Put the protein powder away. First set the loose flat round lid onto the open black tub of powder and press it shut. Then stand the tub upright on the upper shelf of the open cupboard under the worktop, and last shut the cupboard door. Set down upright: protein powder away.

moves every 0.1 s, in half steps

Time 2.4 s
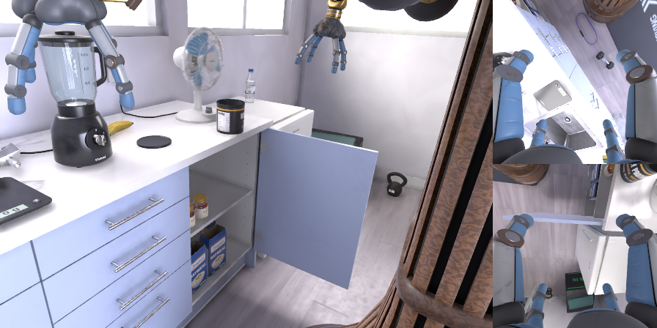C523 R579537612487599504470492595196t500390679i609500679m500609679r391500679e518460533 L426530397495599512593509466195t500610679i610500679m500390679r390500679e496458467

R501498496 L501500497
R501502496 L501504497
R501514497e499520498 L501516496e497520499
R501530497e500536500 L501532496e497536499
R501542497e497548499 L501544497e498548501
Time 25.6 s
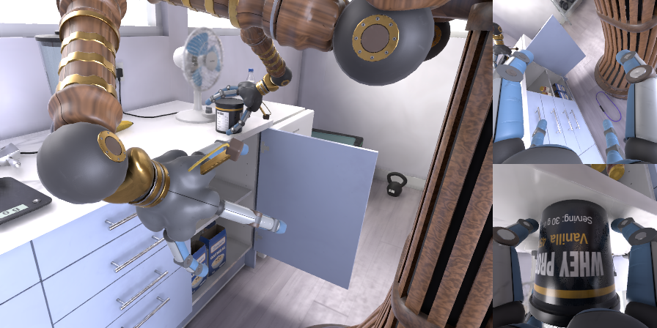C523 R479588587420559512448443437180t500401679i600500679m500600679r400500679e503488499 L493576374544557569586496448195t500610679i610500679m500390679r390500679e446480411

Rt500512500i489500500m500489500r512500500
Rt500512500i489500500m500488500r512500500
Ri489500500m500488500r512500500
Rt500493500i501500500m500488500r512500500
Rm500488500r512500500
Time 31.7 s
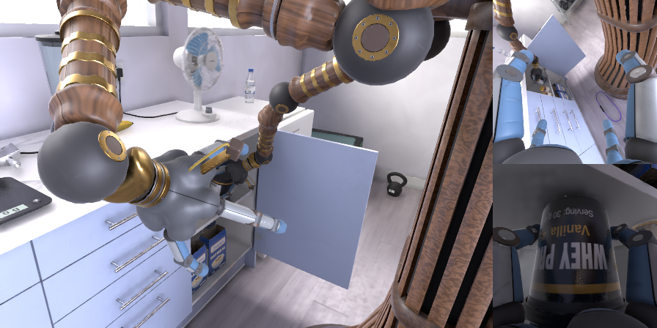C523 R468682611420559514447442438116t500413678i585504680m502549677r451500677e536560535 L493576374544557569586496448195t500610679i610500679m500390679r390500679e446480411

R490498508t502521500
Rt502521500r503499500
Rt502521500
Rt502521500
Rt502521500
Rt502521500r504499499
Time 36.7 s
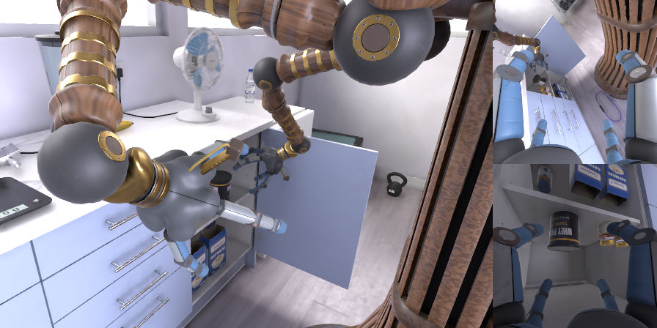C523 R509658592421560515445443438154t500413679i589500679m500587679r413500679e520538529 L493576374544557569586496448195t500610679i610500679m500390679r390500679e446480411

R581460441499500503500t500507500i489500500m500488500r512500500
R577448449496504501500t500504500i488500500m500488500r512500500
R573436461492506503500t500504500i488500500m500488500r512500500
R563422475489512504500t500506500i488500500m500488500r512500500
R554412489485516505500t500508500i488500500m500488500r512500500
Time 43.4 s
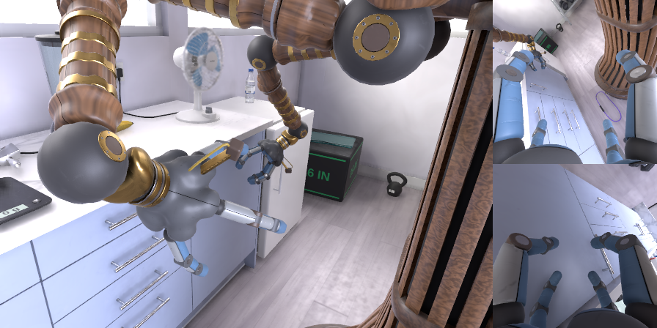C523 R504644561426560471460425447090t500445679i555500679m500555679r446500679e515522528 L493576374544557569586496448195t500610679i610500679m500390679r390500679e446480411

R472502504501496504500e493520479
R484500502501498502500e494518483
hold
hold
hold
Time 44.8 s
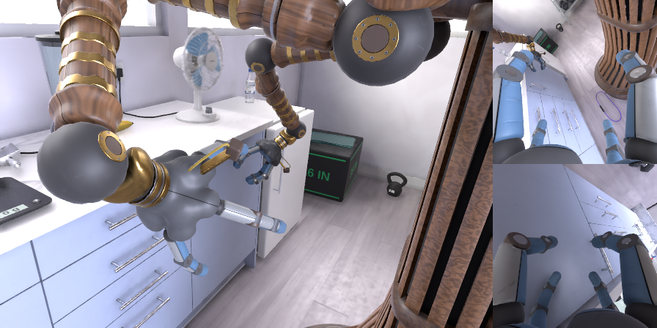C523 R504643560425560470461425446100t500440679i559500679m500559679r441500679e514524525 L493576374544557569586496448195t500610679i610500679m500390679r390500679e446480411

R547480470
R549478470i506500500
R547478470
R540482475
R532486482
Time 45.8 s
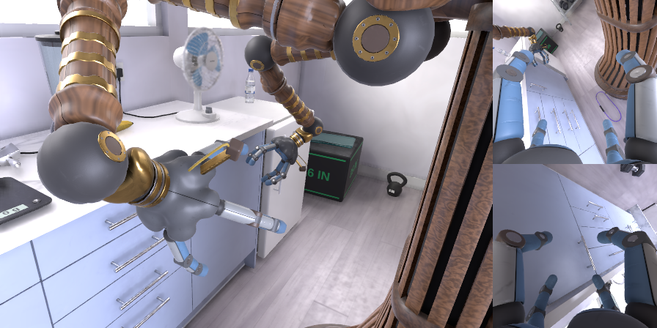C523 R518637551425559470462425446119t500430679i570500679m500569679r430500679e513522525 L493576374544557569586496448195t500610679i610500679m500390679r390500679e446480411

hold
hold
hold
hold
hold
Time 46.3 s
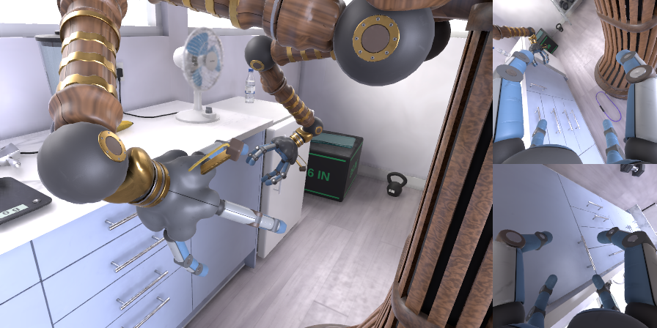C523 R518637551425559470462425446119t500430679i570500679m500569679r430500679e513522525 L493576374544557569586496448195t500610679i610500679m500390679r390500679e446480411

done
